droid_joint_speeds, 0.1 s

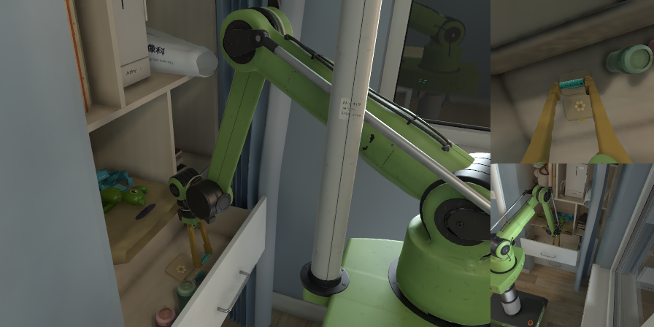R joints -71 67 161 -4 99 -14, 271 627 101, -1 -17 -98, -100 8 -1, 49. Torso joints 332. Camera -593 135 950, 82 33 -47, 38 -92 1

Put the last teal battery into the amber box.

[0.00, 0.28, 0.10, -0.01, 0.02, 0.00, 0.55, 0.000]
